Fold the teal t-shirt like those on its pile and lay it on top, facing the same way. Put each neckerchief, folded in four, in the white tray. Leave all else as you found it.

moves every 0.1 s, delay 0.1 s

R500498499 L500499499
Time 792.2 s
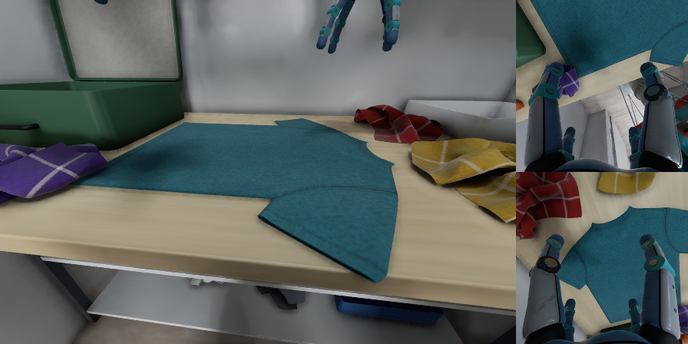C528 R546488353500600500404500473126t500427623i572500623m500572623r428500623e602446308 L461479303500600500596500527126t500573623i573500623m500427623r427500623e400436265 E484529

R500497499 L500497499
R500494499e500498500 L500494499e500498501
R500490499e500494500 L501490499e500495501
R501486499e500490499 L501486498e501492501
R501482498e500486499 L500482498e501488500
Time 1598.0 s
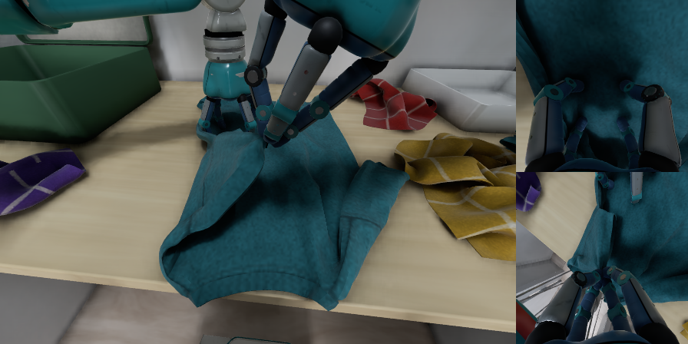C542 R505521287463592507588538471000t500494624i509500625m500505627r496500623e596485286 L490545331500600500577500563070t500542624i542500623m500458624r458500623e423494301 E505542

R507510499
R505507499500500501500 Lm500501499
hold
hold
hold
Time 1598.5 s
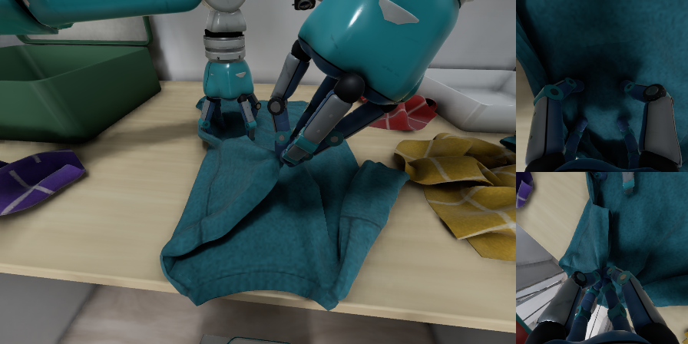C542 R509526287460591507587540471000t500494624i509500625m500505627r496500623e601489283 L490545331500600500577500563069t500542623i542500623m500459623r458500623e423494301 E505542

Lm500499500
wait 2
R502502499 Lr500500499
R504505499
R506509499 Lt500500501m500499501
R507511499
R508513499 Lm500498500
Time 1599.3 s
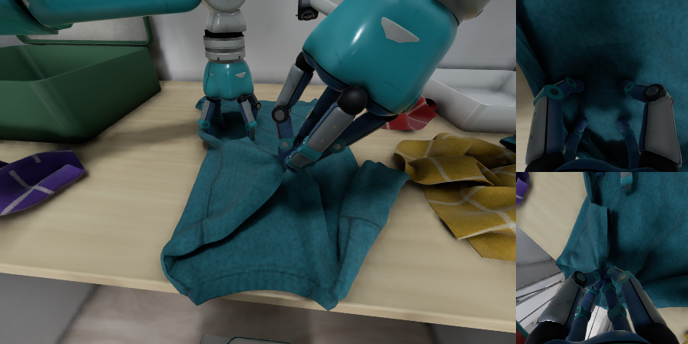C542 R510528287460591507587540471000t500494624i509500625m500505627r496500623e603490281 L490546331500600500577500563069t500542623i542500623m500459623r458500623e423494301 E505542

R508516498 Lm500498500
R508517498 L499500499r500500501
R508516498 Lt500501500
R506515498
R504514498
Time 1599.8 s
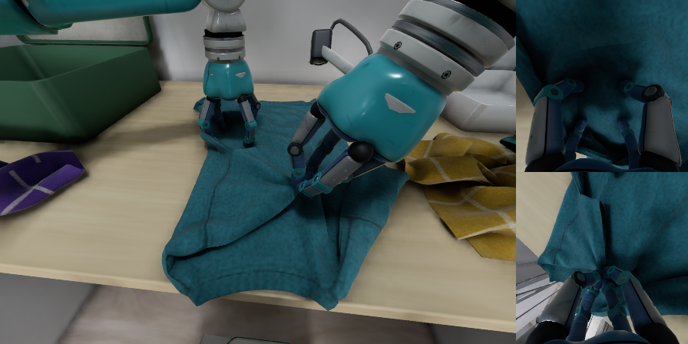C542 R514537286460591507587540471000t500494624i509500625m500505627r496500623e608495277 L490545331500600500577499563069t500542624i542500623m500459623r458500623e423494301 E505542

R503511499 Lt500500499
R502507499
R501503499
hold
Lm500498500r499500500
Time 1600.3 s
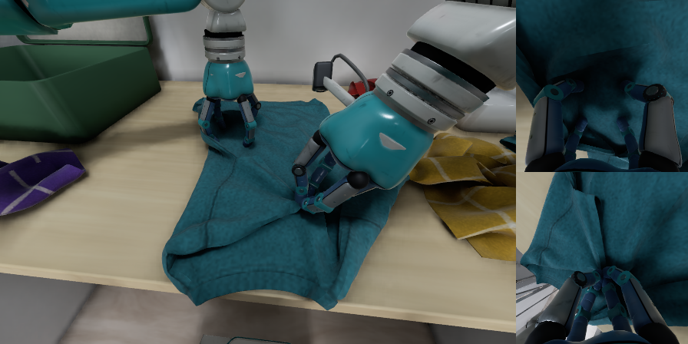C542 R516543286460591507587540471000t500494624i509500625m500505627r496500623e609498275 L490546331500600500577500563069t500542623i541500623m500459623r459500623e423494301 E505542

hold
Rt500528477i459500461m500455459r535500465
Rt500517486i470500475m500468475r523500478
Rt500492498i497500493m500492490r496500495 Lt500500501i501500501
Rt500477500i520500498m500519496r475500500
Rt500477501i524500499m500529498r473500502
Rt500480501i524500500m500531497r478500503 Li501500500
Rt500491500i511500500m500517499 Lm500498501
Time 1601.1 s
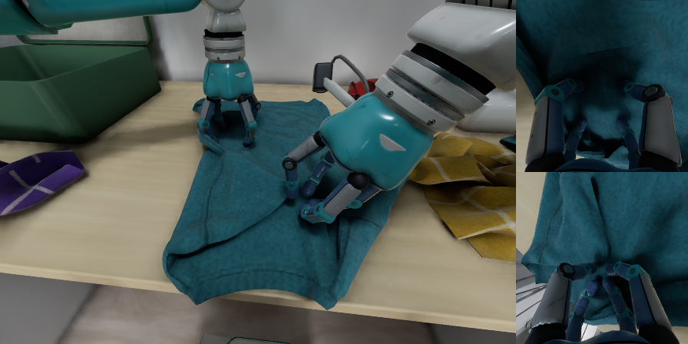C542 R516543286460591507587540471026t500476623i522500623m500516623r479500622e609498275 L490545331500600500577500563070t500542624i542500624m500458623r458500623e423494301 E505542

Rt500497500i503500500m500506500r496500500
Rm500502501
Lm500499500
Rm500502501
Lt500500499
Lm500499500
Rm500502501
hold
R500498500t500497500i503500500m500505501r497500500 L500499500i500500499m500501500
R500494500m500506501 L500494500t500494500i490500499m500510499r510500499
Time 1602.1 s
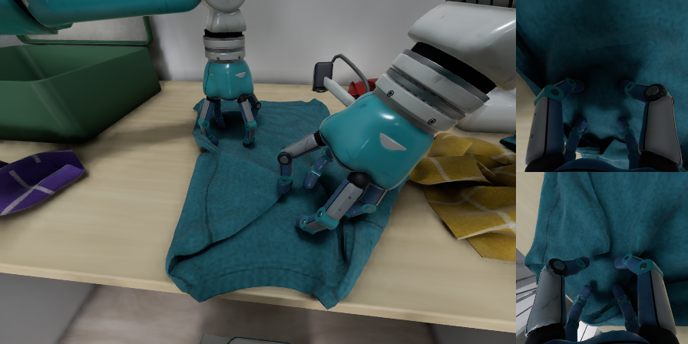C542 R516543286460591507587540471050t500468623i532500623m500531623r468500623e609498275 L490545331500600500577500563070t500542623i542500623m500458623r458500623e423494301 E505542

R501489499t500497500i504500500m500508501r496500500 L501487500t500487498i481500496m500519496r519500496
R503482499t500497500m500506500r497500500 L501480500500500500500t500482496i475500493m500525493r525500493
R505477499t500498500m500501499 L500475501t500499501i501500501m500499501r499500501
R508474502500500498500 L496473506502500500500
R511473504500500496500 L492474510504500500500t500502503i507500504m500494504r493500504e494490502
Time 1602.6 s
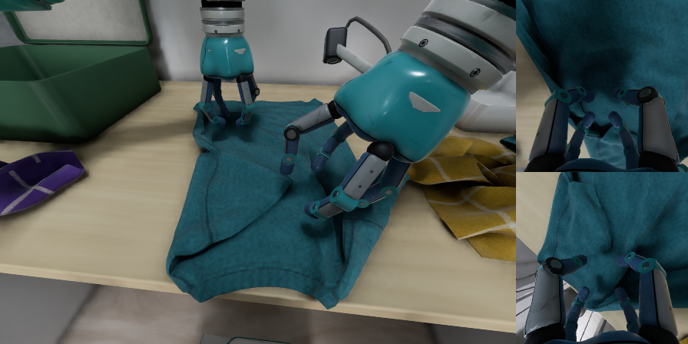C542 R518535286460592507587540471061t500463623i536500623m500538623r464500623e610494276 L490537332500600501577500563043t500530622i526500621m500474621r474500621e423490303 E505542

R515474507499500495500 L486477516504500500500t500496500i495500500m500505500r505500500
R518476509499500496500 L483481520504500499500t500497500i498500500m500502500r502500500
R519479511499500495500 L482486522505500499500t500493498i491500497m500509497r509500497
R519481511499500494500 L483490523505500500500t500501500i502500500m500498500r498500500
R518483511499500494500 L484493523504500500500t500501501i503500501
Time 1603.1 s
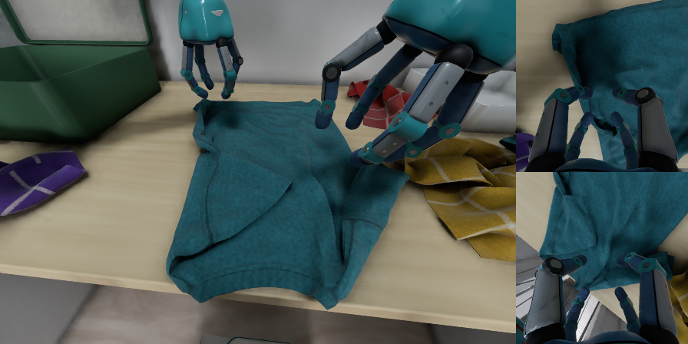C542 R527522291469595506590531470061t500463623i536500623m500537623r464500623e614482277 L481527342501600509577494563039t500527622i525500622m500474622r474500622e418485304 E505542

R518486511499500495500 L486495521503500500500t500503501r496500502
R515490509499500496500 L488497517503500500500m500498501r498500501
R510493506 L491498512
R505496502500500499500 L495498506501500500500
R502498500
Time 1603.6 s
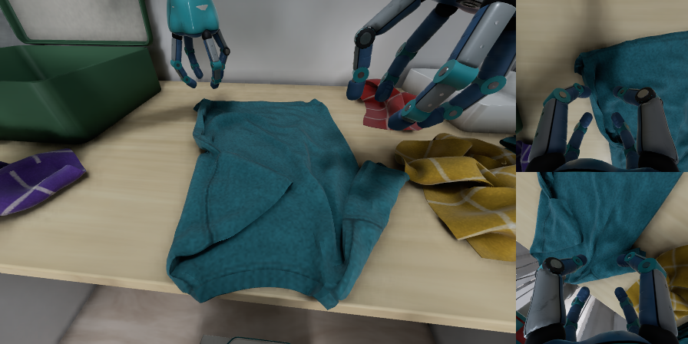C542 R535517296475597504592525470061t500463623i536500623m500537623r464500623e617475276 L475526352501599513577491563046t500530623i529500623m500470623r470500623e416482304 E505542

hold
hold
R497501503500502499500 L499499499t500496500i496500500m500504500r504500500
R493503508500504499500 L498500500t500493498i491500497m500509497r509500497
R489504513499506499500 L496501502t500497500i497500500m500503500r503500500
R487505517499508498500 L495502502t500493498i491500497m500510497r509500497
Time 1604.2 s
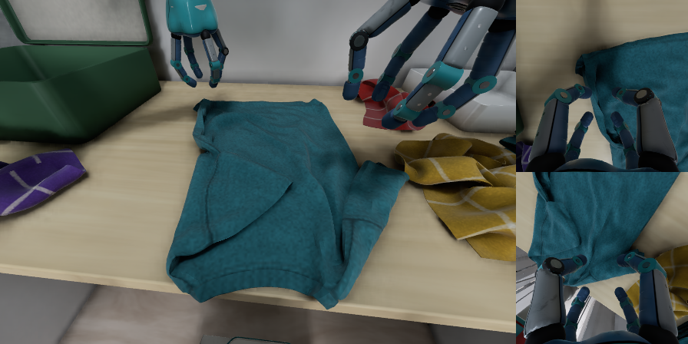C542 R534518298477597505591523467061t500463623i536500623m500537623r464500623e616476277 L475526353501599514577490563039t500526623i526500623m500474623r474500623e415482304 E505542

R485507520500510498500 L494502502t500487495i483500493m500518493r517500493
R483508521500511498500 L493502503t500502501i502500501m500498501r498500501
R483508523499512498500 L493502503
R483508523499512498500 L493502503
R483508523499511499500 L493502503t500503501
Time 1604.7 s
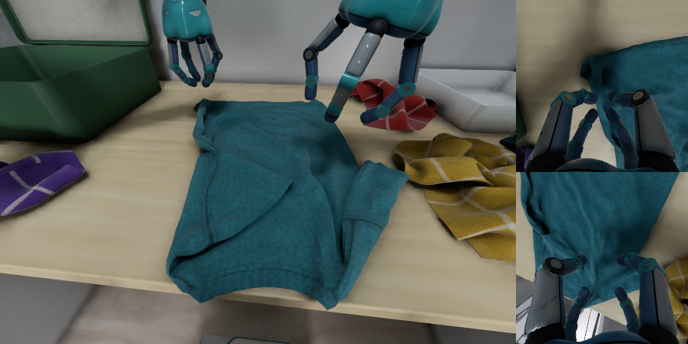C542 R526523310482598507584519450061t500463623i536500623m500537623r464500623e604477284 L472528355501599514577490563029t500523622i520500621m500480622r480500621e414482303 E505542

R484508524499510500500 L493502503
R484507524499509502500 L493502503
R485507524498508503500 L493502503
R485508524498508504500 L493502503
R485508523499508504500 L494501503
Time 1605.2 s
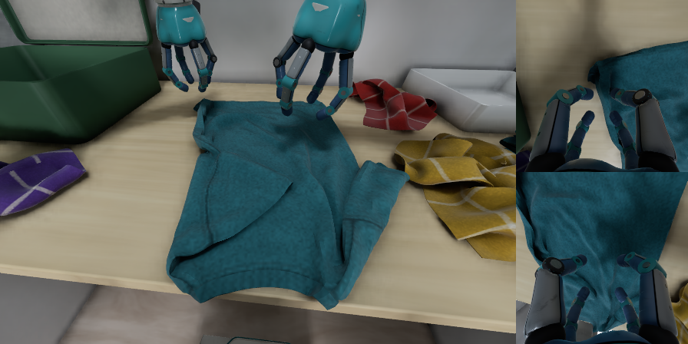C542 R517528323482598506573518434061t500463623i536500623m500537623r464500623e592480289 L468530357501599514577490563037t500526623i525500623m500475623r475500623e412483303 E505542

R486507522499508503500 L494501503
R488506520499507502500 L494501503
R491504515499506502500 L495501502
R494502510500504502500 L497500501
R497500505
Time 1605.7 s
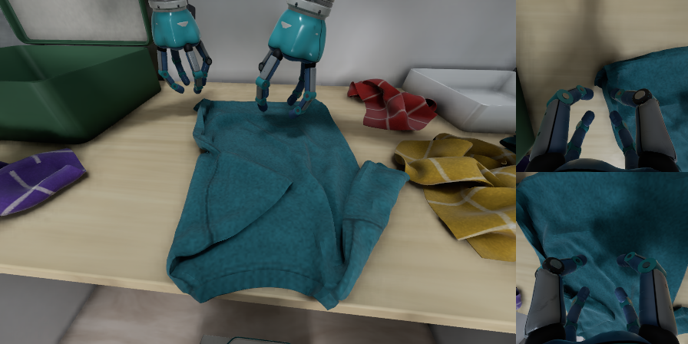C542 R510532335478597506562519424061t500463623i536500623m500537623r464500623e582482291 L465531359501599514577490563037t500526623i525500623m500475623r475500623e411483302 E505542

hold
hold
hold
R497499502500501499500t500501500i499500500m500498500r502500500 L498500501t500497499i497500499m500503499r502500499
R493499505500501498500t500508498i489500498m500489498r512500497 L497502503499500500500t500492498i490500497m500510497r509500497
R489500508501500497500t500504500i497500500m500497500r503500500 L495505506497500500500t500497499i497500499m500504499r503500499
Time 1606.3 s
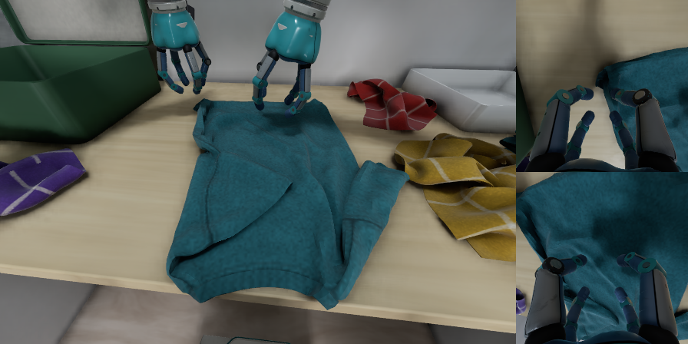C542 R509533337477597507561520423060t500463623i536500623m500537623r464500623e580482291 L464532360501599514577490563036t500525623i525500623m500475623r475500623e411483302 E505542

R487502510502500496500t500507499i491500498m500491498r509500498 L494506508497500500500t500493498i491500497m500510497r510500497
R486504511502500496500t500499501i502500501m500502501r497500501 L494508508497500500500t500503501i504500502m500496502r497500502
R486505511501500495500m500502501 L494509507496500501500
R488507510502500495500 L496510506496500501500
R490509509502501495500t500499500i501500500m500501500r499500500 L498510505496500500500
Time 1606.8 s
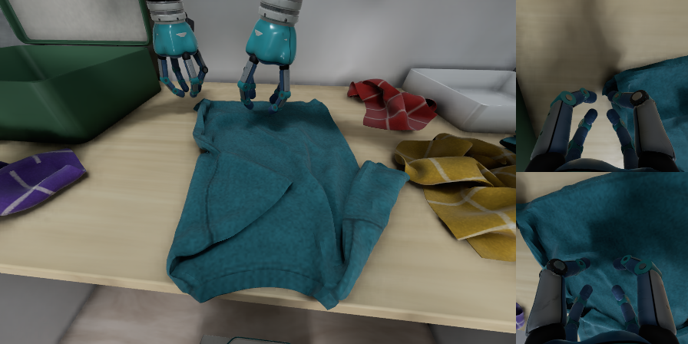C542 R502535343484598508562516423049t500468623i531500623m500531623r469500623e566480292 L461536364500600507577495563028t500522622i521500622m500480622r480500622e415483303 E505542

R492509508502501496500t500501500 L499511503
R493510506501500497500t500501500 L500512501
R495512504 L499513500
R497513503 L500511500
R499511501 L500508499
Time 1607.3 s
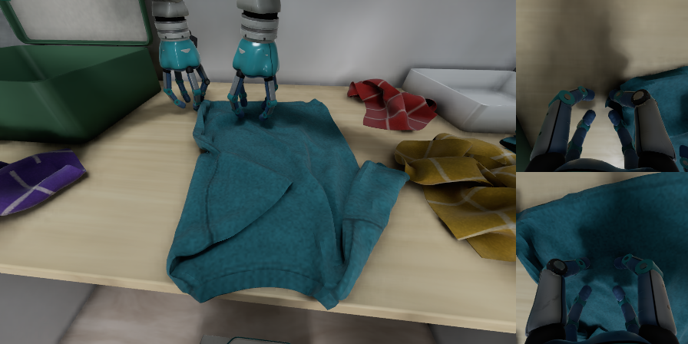C542 R498541347491599510563513423050t500468623i532500623m500532623r468500623e554480291 L460544365500600503577498563032t500523623i523500623m500477623r477500623e420486303 E505542

R500507499 L500505499
R500503499 L500502499
hold
Lr498500501
Rm500500501
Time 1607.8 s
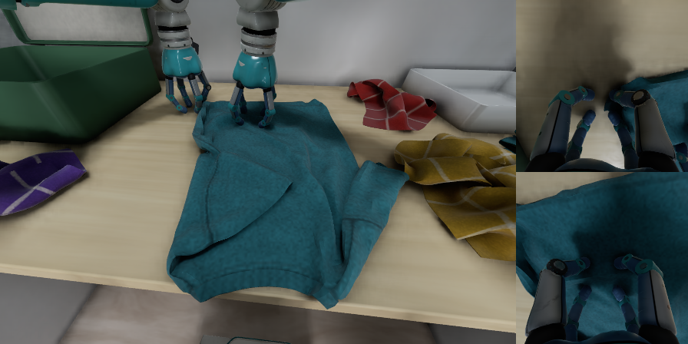C542 R498545348491599510563514423050t500468623i532500623m500532623r468500623e552482290 L461546366501600503577497563032t500523623i523500623m500477623r478500622e420487303 E505542

Lt500496500i496500500m500504500r502500501
L500501499i495500500m500505500r503500501
L501501499t500495500i495500500m500505500r503500501
L502501499t500495500i495500500m500506500r504500501
Lt500495500i495500500m500505500r503500501
L502501500t500495500i495500500m500506500r503500501
L502501500t500495500i495500500m500506500r504500501
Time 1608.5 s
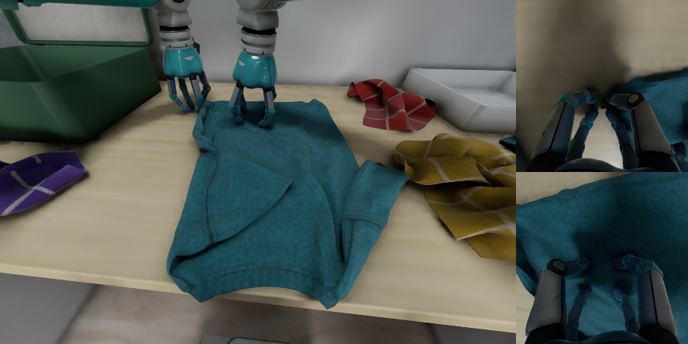C542 R498545348491599510563514423050t500468623i532500623m500531623r468500623e552482290 L461546365501600503577497563018t500516623i517500623m500484623r484500623e421487304 E505542

L502501499t500495500i494500500m500506500r504500501
L502501499t500495500i494500500m500506500r504500501
L502501499t500495500i494500499m500506499r504500500
L502501499t500495500i494500500m500506500r504500501
Rm500501501 Lt500494500i494500500m500507501r505500501
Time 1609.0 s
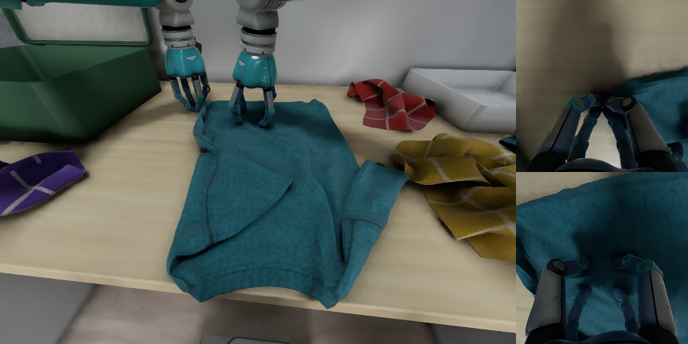C542 R498545348491599510563514423050t500468623i532500623m500531623r468500623e552482290 L463546365501600504577497563005t500510624i509500624m500491624r490500623e422487304 E505542

L501502499t500499499i493500501m500508501r505500500
Li491500500m500509499r502500499
Lt500490495i485500495m500514494r511500494
Rm500502500 Lt500479488i473500478m500528479r526500482
Lt500472480i463500462m500539463r536500469
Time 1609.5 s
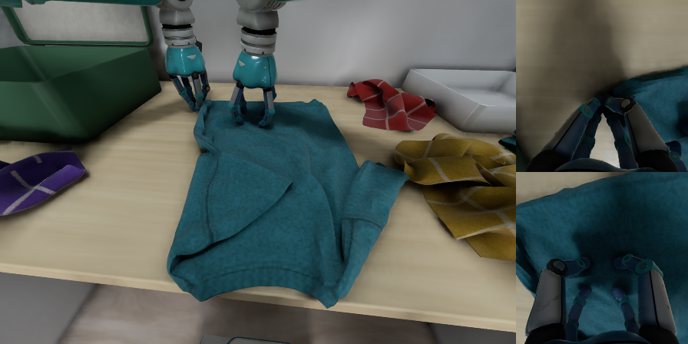C542 R498545348491599510563514423049t500468623i532500623m500531624r468500623e552482290 L463545366500600504577497563001t500509624i506500627m500495627r492500624e422486304 E505542

Lt500473478i460500456m500542457r536500465
Li461500458m500541458
Li461500459
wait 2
L500503501
L498502503
L496501506
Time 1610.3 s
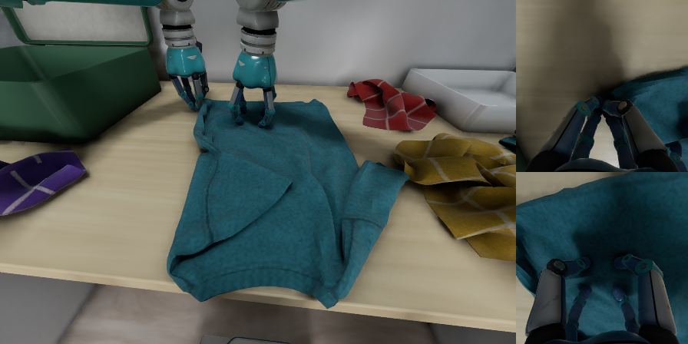C542 R498545348491599510563514423050t500468623i532500623m500532623r468500623e552482290 L463546366500600503577498563000t500503622i506500625m500496626r494500623e422486304 E505542

L494499507m500540459
L493497508
L493495509
L494493509
L496493508
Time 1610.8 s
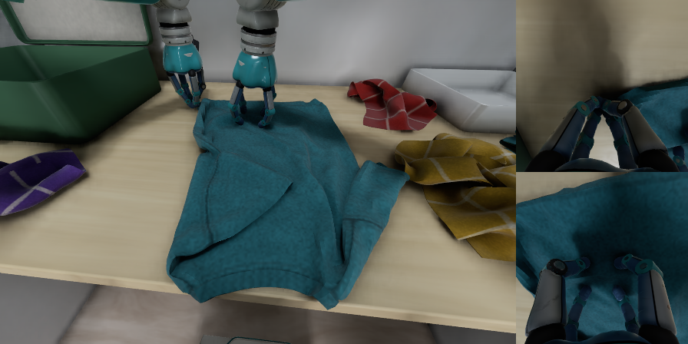C542 R498545348491599510563513423050t500468623i532500623m500532623r468500623e552482290 L460545370500600503577498563000t500503622i506500625m500496626r494500623e425485304 E505542

L497494506
L497496503
L498497501
Lm500538458
hold
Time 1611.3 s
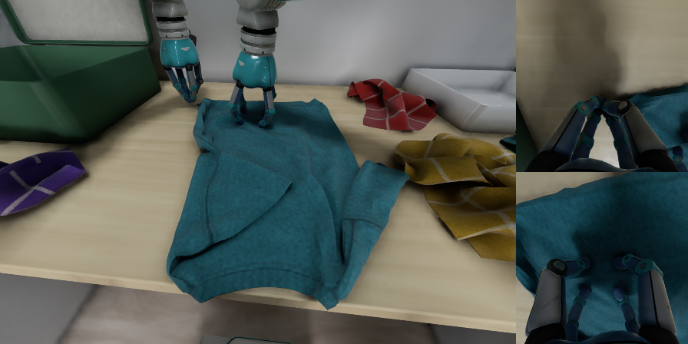C542 R498545348491599510563514423050t500468623i532500623m500532623r468500623e552482290 L458543373501600503577497563000t500503622i506500625m500496626r494500623e428483305 E505542

hold
L501496499t500478482i465500465m500535464r532500470
L502493498t500493492i482500483m500518482r516500486
L503491496t500510499i506500496m500493496r494500498
L504489494t500517501i515500499m500484499r485500501
L504489493
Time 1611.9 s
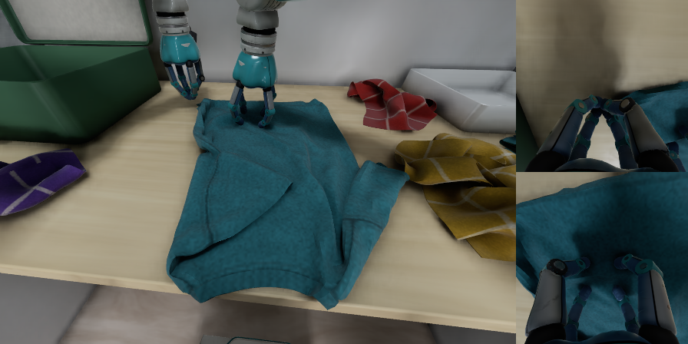C542 R498545348491599510563514423050t500468623i532500623m500532623r468500623e552482290 L459541372500600504577497563000t500506620i507500623m500494622r493500621e427482305 E505542

L505489491t500507502i508500502m500491502r492500502
L505490490t500509501i511500501m500489501r489500501
L506491490t500510500i511500500m500489500r489500500
L506492489t500509500
L506493488t500504500i505500500r495500500
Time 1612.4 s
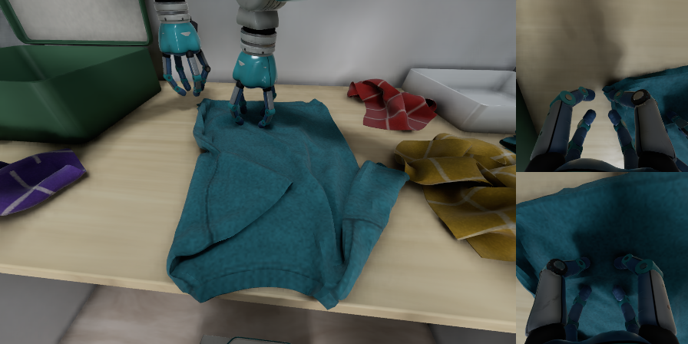C542 R498545348491599510563514423050t500468623i532500623m500532623r468500623e552482290 L462536367500600504577497563035t500525623i524500623m500476623r475500623e422481305 E505542

L505494488m500498500
L505495489r501500500
L504497491r501500500
L503498493
L502498496
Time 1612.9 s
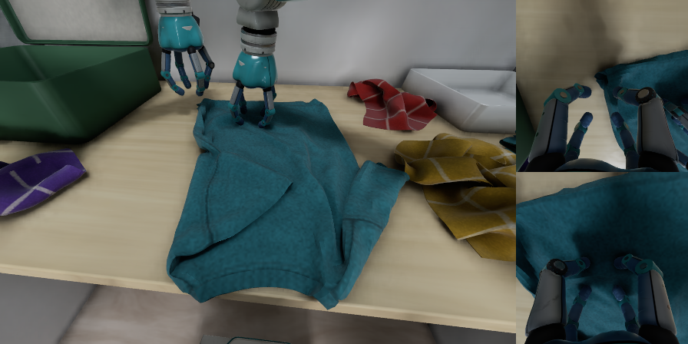C542 R498545348491599510563514423050t500468623i532500623m500532623r468500623e552482290 L465534362500600504577497563044t500529623i529500623m500471623r472500623e418482304 E505542

hold
Rm500501501
hold
L500498500500501500500t500502500i502500500m500498500r497500500
L501498500500503500500
L501499501500505501500r498500500
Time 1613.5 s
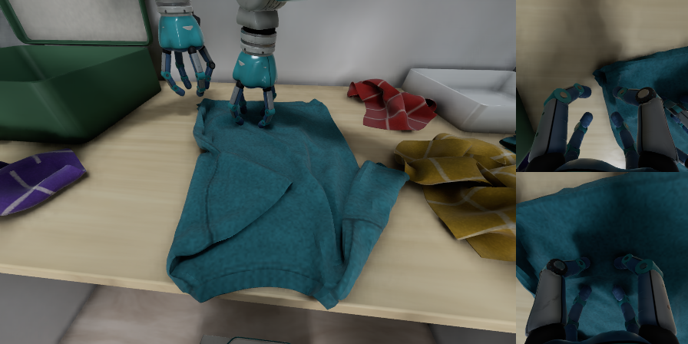C542 R498545348491599510563513423050t500468623i532500623m500532623r468500623e552482290 L465533361500600504578497563045t500529623i529500623m500471623r471500623e418482304 E505542

L501500503501508501500
R500499500501500500500m500502501 L502500504501511501500
L502501504501513501500
L502502504501515501500
R500500499 L502502504501515502500
